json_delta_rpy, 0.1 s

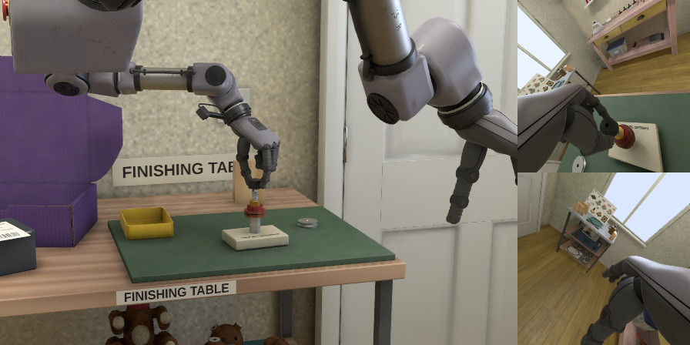R 487 -386 271, 0 0 -100, 100 0 0, 96, tips 15 -12 123, 26 105 124, 5 106 125, -16 106 122, -40 102 103. L 400 394 153, 1 0 -100, -66 75 -1, 13, tips 13 -27 124, 22 -65 126, 5 -44 70, -11 -41 62, -27 -37 56. Base. Camera -78 -1260 524, 27 94 -20, 96 -28 0

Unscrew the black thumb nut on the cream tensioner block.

{"left": {"position": {"x": -0.6, "y": 0.1, "z": 0.1}, "rotation": {"roll": -0.1, "pitch": -0.1, "yaw": 10.1}, "grip": 0.00, "middle": {"middle_x": 0.0, "middle_y": 0.0, "middle_z": -1.6}, "ring": {"ring_x": 0.0, "ring_y": 0.0, "ring_z": -1.6}}}
